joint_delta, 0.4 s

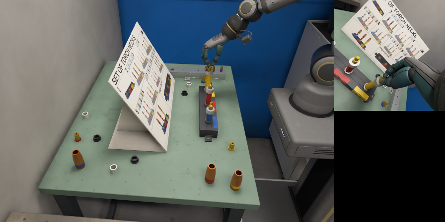R joints 22 -9 -1 132 31 26 -47, 416 -97 165, 0 0 -100, 100 -1 0, 1, tips 13 33 105, 20 47 106, 5 46 106. Torso joints 567. Base. Camera 514 737 627, 6 -76 -64, -100 -7 0

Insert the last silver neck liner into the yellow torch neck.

R500500500500500500501502t500499500i500501500m500502500 B500500500
